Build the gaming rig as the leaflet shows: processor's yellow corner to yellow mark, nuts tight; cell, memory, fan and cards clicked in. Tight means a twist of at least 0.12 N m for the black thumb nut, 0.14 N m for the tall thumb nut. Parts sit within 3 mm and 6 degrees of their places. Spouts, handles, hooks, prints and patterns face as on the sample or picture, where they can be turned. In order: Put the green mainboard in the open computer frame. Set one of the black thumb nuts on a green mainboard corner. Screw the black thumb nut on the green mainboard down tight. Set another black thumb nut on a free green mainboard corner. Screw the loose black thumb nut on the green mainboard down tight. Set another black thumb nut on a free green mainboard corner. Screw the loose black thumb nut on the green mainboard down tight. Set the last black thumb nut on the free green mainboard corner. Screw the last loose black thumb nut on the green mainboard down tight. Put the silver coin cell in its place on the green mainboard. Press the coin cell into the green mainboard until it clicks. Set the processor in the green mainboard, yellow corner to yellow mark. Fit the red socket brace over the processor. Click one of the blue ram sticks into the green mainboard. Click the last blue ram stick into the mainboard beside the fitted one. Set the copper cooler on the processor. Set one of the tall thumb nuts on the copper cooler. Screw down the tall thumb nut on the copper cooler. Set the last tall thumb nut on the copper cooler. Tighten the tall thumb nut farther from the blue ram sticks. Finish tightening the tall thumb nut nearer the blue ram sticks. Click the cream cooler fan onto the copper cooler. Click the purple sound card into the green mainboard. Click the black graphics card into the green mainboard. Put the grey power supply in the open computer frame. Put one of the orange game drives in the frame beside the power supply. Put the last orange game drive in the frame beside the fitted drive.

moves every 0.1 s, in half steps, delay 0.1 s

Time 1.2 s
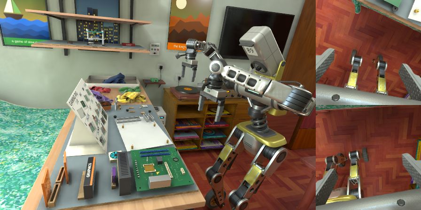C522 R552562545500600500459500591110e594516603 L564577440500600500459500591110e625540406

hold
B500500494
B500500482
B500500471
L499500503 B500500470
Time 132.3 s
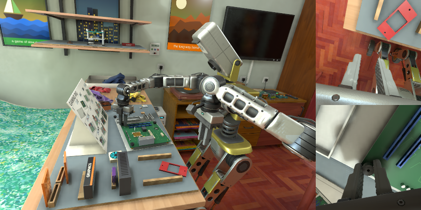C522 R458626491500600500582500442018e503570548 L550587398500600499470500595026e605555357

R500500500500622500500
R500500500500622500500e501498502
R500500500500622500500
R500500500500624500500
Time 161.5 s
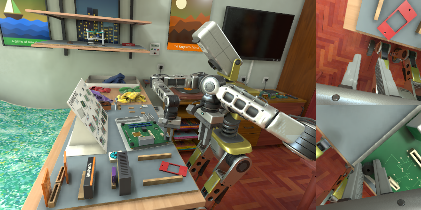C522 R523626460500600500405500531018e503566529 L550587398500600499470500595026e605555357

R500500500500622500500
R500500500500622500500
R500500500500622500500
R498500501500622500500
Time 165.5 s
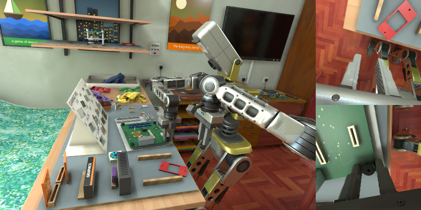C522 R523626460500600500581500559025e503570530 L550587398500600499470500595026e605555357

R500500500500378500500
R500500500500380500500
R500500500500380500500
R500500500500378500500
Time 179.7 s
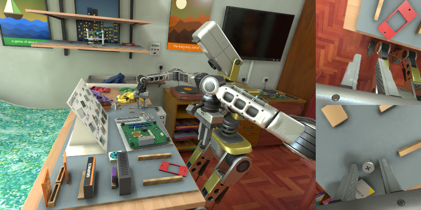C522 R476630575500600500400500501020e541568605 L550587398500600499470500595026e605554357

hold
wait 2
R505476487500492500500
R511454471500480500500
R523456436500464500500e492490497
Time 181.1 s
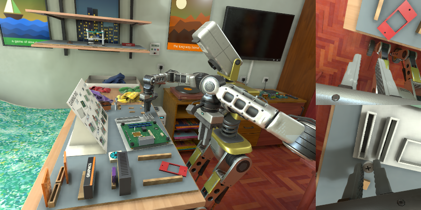C522 R492620531500600501446501416018e525572592 L550587398500600499470501595026e605554357

R539496394498424501500e443508434
R539496394499426498500
R539494394499430498500
R538498397500440500500
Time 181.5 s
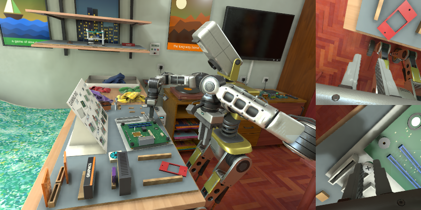C522 R501619508500600501500501400018e512574575 L550587398500600499470501595026e605554357

R534504407498452501500
R524520434497466499500
R515530460497480499500
R506524484500490500500
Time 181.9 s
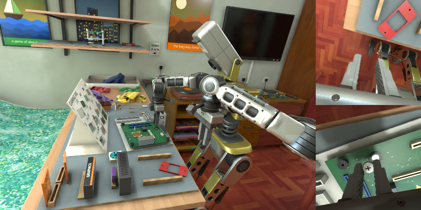C522 R507622491500600500532500405018e507577562 L550587398500600499470501595026e605554357

hold
R500500500
hold
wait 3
R499500503
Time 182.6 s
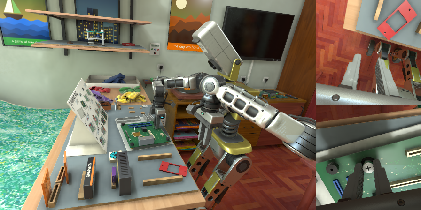C522 R508624490500600500534500406018e507577561 L550587398500600499470500595026e605554357

hold
hold
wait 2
R500504500
R499508498
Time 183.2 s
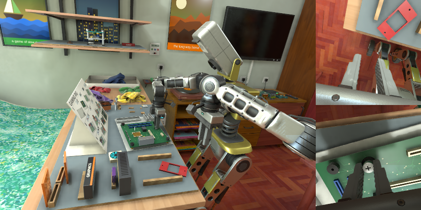C522 R507624490500600500534500406018e507577561 L550587398500600499470500595026e605554357

R499510498
R502510499
R503510501
R501508502
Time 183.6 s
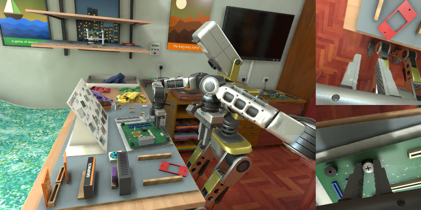C522 R508626490500600500534500406018e507578561 L550587398500600499470500595026e605554357

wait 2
R498502501
R498500501500500500510
R500500500500500500507
hold
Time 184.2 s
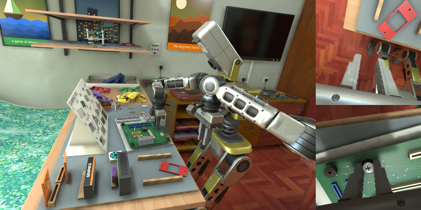C522 R507626490500600500535500406028e507578562 L550587398500600499470500595026e605554357

hold
R500498500
R500492500
R500486500
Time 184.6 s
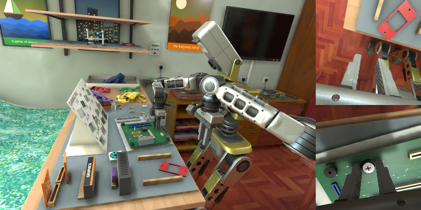C522 R508625490500600500534500406025e507578561 L550587398500600499470500595026e605554357

R500488500
hold
hold
R500500500500500500475
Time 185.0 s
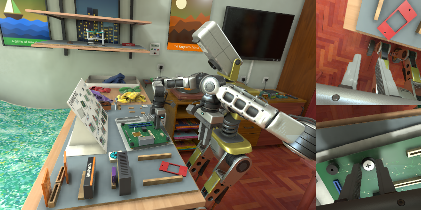C522 R508624490500600500534500406025e507577561 L550587398500600499470500595026e605554357

hold
hold
hold
hold
R500504500
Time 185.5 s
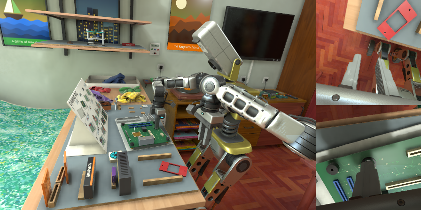C522 R508624490500600500534500406000e507577561 L550587398500600499470500595026e605554357

R497508499
R498512501
R500516500
R501520502
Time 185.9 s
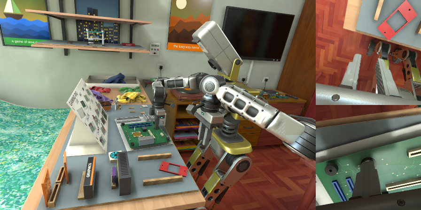C522 R507625490500600500535500406000e507578561 L550587398500600499470500595026e605554357

R501524502
R501528502
R501532502
hold
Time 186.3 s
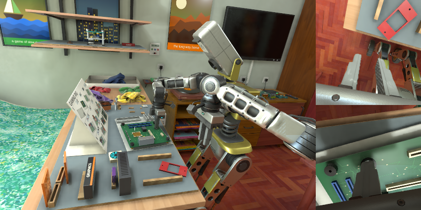C522 R507625490499600500535500406000e507578562 L551587398500600499470500595026e605554357

hold
R501522502
R501514502
R501508502
R501504502
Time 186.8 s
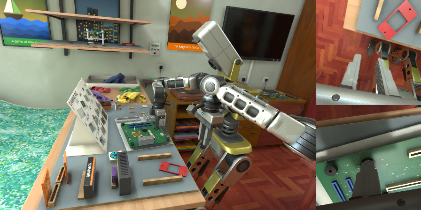C522 R507625490500600500535500406000e507578561 L550587398500600499470500595026e605555357

R501502502
hold
hold
R497480517500508500500
R490462540500516500500
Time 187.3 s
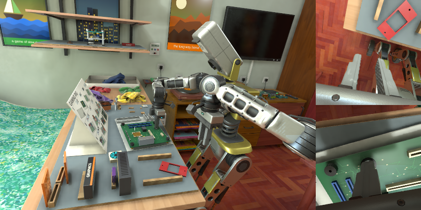C522 R507625490500600500534500406000e507578563 L550587398500600499470500595026e605554357

R480464575500528500500
R474482607500540500540
R470494622500548500540
R469500624500552500537
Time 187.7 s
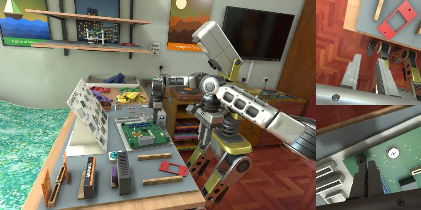C522 R503619508500600500511500401034e516574582 L550587398500600500470500595026e605554357

R468502622502556499500
R470500622502560499500
R470500622500562500500
R468502621500562500500
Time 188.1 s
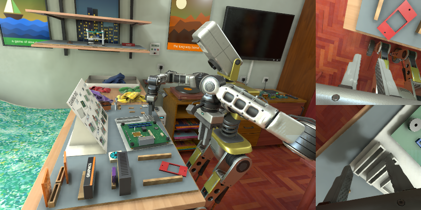C522 R496619534500600500468500405056e533569599 L550587398500600500470500595026e605554357

R468502622502560499500
R468502622502560499500
R470500622500558500500
R470502622501552502500
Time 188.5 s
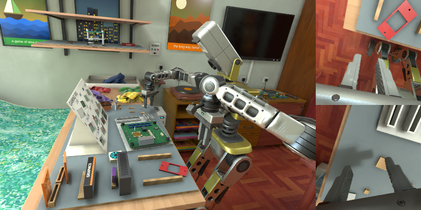C522 R489619561501600500430500429056e546565607 L550587398500600500470500595026e605554357

R471504615501544502500
R474510602502536499500
R481524573502526499500
R489534543501516502500
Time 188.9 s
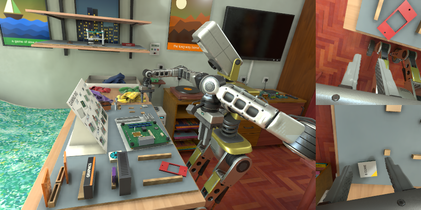C522 R484621584501600500411500454056e551563609 L550587398500600499470500595026e605554357

R495524518
hold
R501502497502500499500
hold
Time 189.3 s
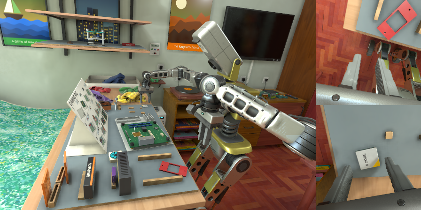C522 R483625588500600500409500458056e551563609 L550587398500600499470500595026e605554357

hold
R500500500
hold
R500508500
R499524498
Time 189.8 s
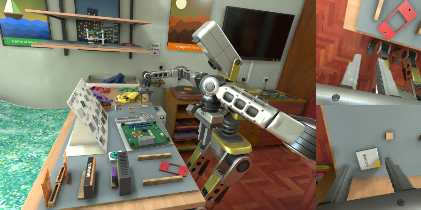C522 R483625588500600500409500458056e551563609 L550587398500600499470500595026e605554357

R500534500
R500532500498500501500
R500522500
R500510500
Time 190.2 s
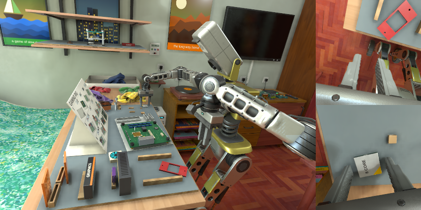C522 R483632587500600500409500458056e551564609 L550587398500600499470500595026e605554357

hold
hold
R500500500500500500460
R500500500500500500460
R500500500500500500460
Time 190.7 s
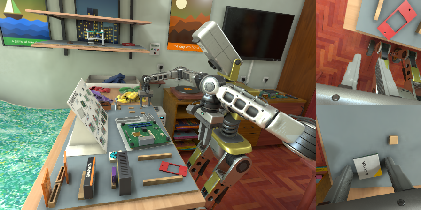C522 R483632587500600500409500458040e551564609 L550587398500600499470500595026e605554357

R500500500500500500490
R500500500500500500490
R500500500500500500490
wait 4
R499470494500490500500
R499442478500476500500
R500434443500458500500
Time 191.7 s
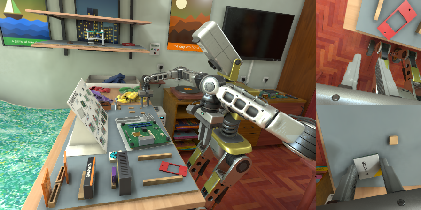C522 R483628587500600500411500454038e551564609 L550587398500600499470501595026e605554357

R500446410500442500500
R498462391502430499500e451508481
R498476386500424500500
R498486386500420500500
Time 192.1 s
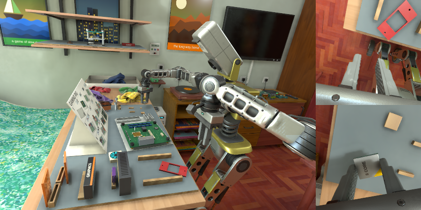C522 R482618567500600500440500420038e542565605 L550587398500600499470501595026e605554357

R500492390499418498500
R498492391500416500500
R497494393500414500500e438512452
R498494395498414501500e436504443
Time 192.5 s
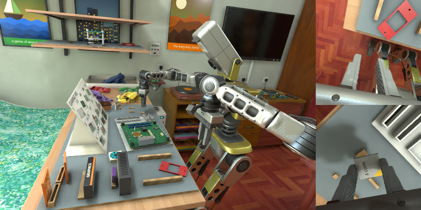C522 R482616543500600500498500400038e528569595 L550587398500600499470501595026e605554357

R499494397497414499500
R499494397500414500500
R499494397500414500500
R500492394500414500500
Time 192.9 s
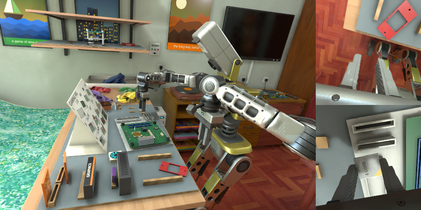C522 R482614521500600500559500419038e515570581 L550587398500600499470501595026e605555357

R500492394500414500500
R499494393498414501500
R498494391498416501500
R498496386500420500500
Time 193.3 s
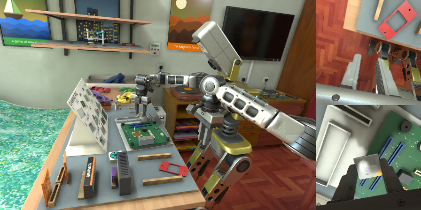C522 R482613498500600500595500470038e506570562 L550587398500600499470501595026e605555357

R499504384500424500500
R499518393498432501500
R499532408498444501500
R500544438500460500500
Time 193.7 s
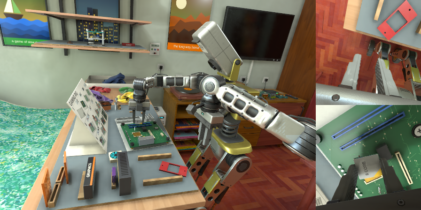C522 R482615474500600500597500523038e502570541 L550587398500600499470501595026e605555357

R499548470500474500500
R498532492498488501500
hold
hold
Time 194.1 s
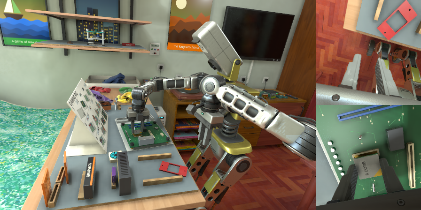C522 R481623468500600500592500539038e503573537 L550587398500600499470501595026e605555357

hold
R500500500
R500502500
R499506498
R499508498
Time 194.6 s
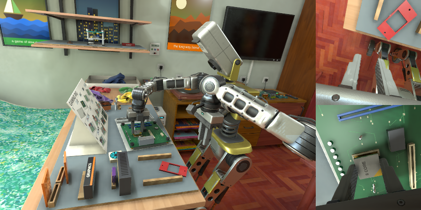C522 R481623468500600500592500538038e503573537 L550587398500600499470500595026e605555357

R500510500
R502510499
R500510500
R500506500
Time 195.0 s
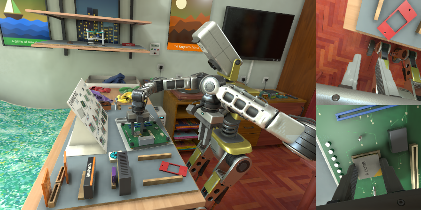C522 R481625468500600500592500538038e503574537 L550587398500600499470500595026e605555357

hold
hold
R500502500500500500512
hold
hold
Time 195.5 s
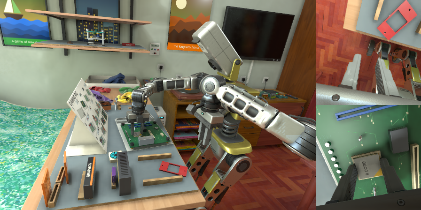C522 R481626468500600500592500538050e503574537 L550587398500600499470500595026e605555357

hold
R503484505 L491512504500502500500
R506458513 L477532513500510500500
R514436535500504500500 L464554523500522500540
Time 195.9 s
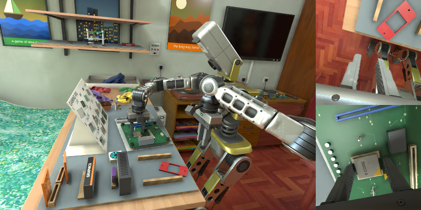C522 R482622469500600500592500539050e503572538 L548590399500600499473500596026e603555357

R527430567500506500500 L451574532500534500540
R538436592500506500500 L444584537500542500538
R544446605502508499500e515468605 L441588538501546502500
R547454611501508497500e526462609 L443586535501544502500
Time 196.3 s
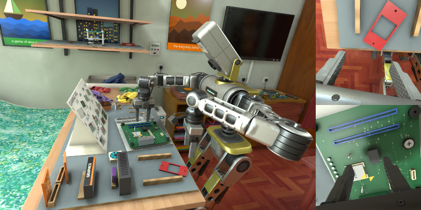C522 R489608487499600500594501534050e504566556 L537607407500600500502500600075e590557358

R548456614501510497500e536466611 L452582529501538502500
R548456614499510498500 L464572521500528500500e453518513
R550458613501510497500 L479558512500518500500
R547454612502510499500 L489536505501510502500
